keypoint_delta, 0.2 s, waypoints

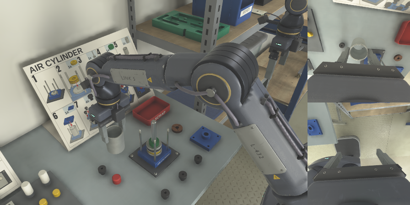R 409 443 738, 0 100 0, 67 0 74, 110. L -128 544 537, 0 100 0, 67 0 74, 56. Base. Camera 650, -1 62 78, 100 1 0

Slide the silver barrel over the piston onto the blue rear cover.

R500500500 L515449499495500493508500508 B500500500
